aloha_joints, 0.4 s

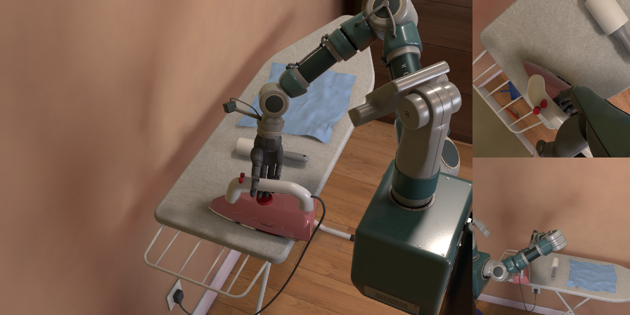R joints -44 131 26 116 134 -44 98, 435 -119 1008, -23 83 -50, 25 -45 -86, 53, tips 15 13 124, 21 81 126, 4 80 125, -12 82 122, -27 84 109. Torso joints 714. Camera -73 753 2094, 39 -61 -70, -87 -48 -6
[-0.774, 2.289, 0.462, 2.021, 2.337, -0.769, 1.712, 0.55, 0.015, 0.013, 0.124, 0.021, 0.081, 0.126, 0.004, 0.080, 0.125, -0.012, 0.082, 0.122, -0.027, 0.084, 0.109, 0.714]

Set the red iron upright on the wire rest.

[-0.773, 2.291, 0.462, 2.027, 2.336, -0.764, 1.717, 0.53, 0.015, 0.016, 0.125, 0.021, 0.078, 0.126, 0.004, 0.080, 0.125, -0.012, 0.080, 0.122, -0.027, 0.082, 0.109, 0.714]
